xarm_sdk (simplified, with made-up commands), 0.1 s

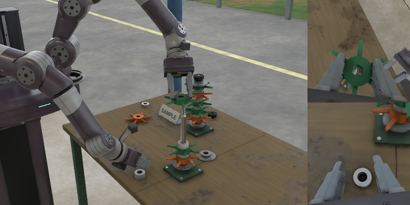R 351 301 57, -21 72 -66, 96 27 -1, 50. L 405 434 281, 58 -33 -74, -51 -86 -1, 47. Base. Camera 1242 -243 731, -76 52 -40, 57 82 -2
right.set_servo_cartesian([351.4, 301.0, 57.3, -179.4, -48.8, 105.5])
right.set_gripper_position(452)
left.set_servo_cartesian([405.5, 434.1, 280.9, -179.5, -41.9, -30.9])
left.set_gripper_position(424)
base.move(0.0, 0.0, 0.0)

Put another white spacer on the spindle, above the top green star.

right.set_servo_cartesian([352.0, 301.9, 52.7, -179.5, -48.9, 105.6])
left.set_servo_cartesian([420.7, 432.9, 280.4, -179.3, -42.1, -30.8])
left.set_gripper_position(334)
base.move(0.1, 0.0, 0.0)
